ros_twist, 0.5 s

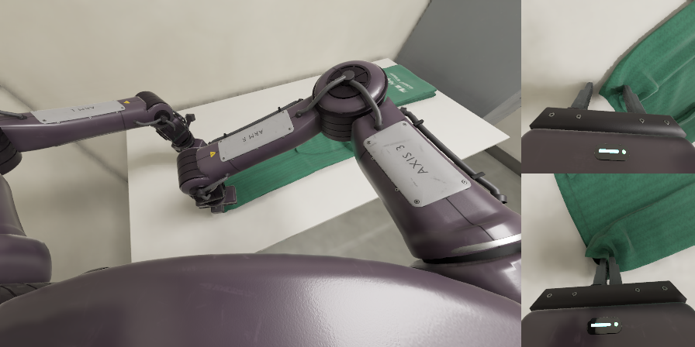R 360 132 24, 20 3 -98, 14 -99 0, 4. L 556 236 18, 17 -16 -97, -27 -96 10, 56. Base. Head 0 58. Camera 125 3 600, 53 0 -85, 0 -100 0

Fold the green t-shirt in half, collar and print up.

right_twist: {linear: {x: 0.000, y: 0.000, z: 0.000}, angular: {x: 0.00, y: 0.00, z: 0.00}}
right_gripper: {position: 0.004}
left_twist: {linear: {x: -0.004, y: -0.017, z: -0.002}, angular: {x: 0.00, y: 0.00, z: 0.00}}
left_gripper: {position: 0.025}
cmd_vel: {linear: {x: 0.000, y: 0.000}, angular: {z: 0.000}}
head: {pan: 0.00, tilt: 0.00}
